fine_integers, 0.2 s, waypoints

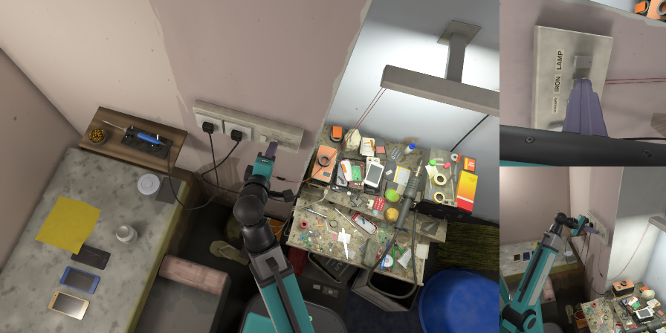R 597 284 1067, 88 0 -47, -47 0 -88, 0. Camera 134 214 2075, 36 11 -93, 30 -96 0
59731,28365,106682,-15640,15622,-9386,0

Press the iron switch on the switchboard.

60307,28364,106677,-15635,15615,-9392,3
